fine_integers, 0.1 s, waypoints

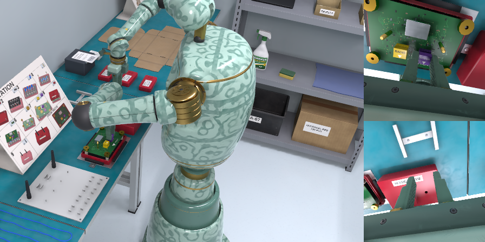R 413 -250 130, 0 -1 -100, -13 -99 1, 32. L 362 12 60, 0 0 -100, -12 -99 0, 21. Base. Camera -62 1336 1226, 8 -79 -61, -98 -18 10
41314,-24984,12992,31272,-2040,80,3210,36166,1190,5990,-31348,1875,34,2073,0,0,0

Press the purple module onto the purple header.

41353,-25012,13084,31241,-2102,86,3210,36198,1184,5152,-31345,2042,-56,1076,10,-21,-2
